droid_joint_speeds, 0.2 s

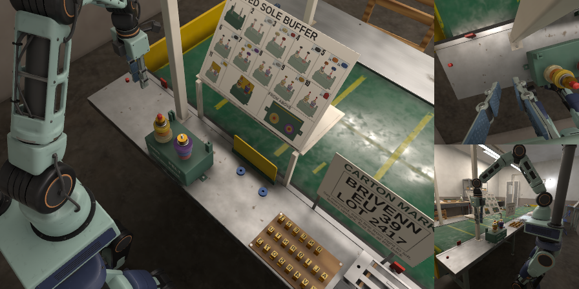R joints -19 29 16 103 -11 49 40, 440 255 224, 0 -1 -100, 2 -100 1, 28. Torso joints 397. Base. Camera 36 -508 1060, 40 41 -82, 72 -70 0

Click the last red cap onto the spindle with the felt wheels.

[-0.31, 0.53, -0.04, -0.53, -0.08, 0.02, 0.25, 0.80, 0.000, 0.000, 0.000, 0.00]
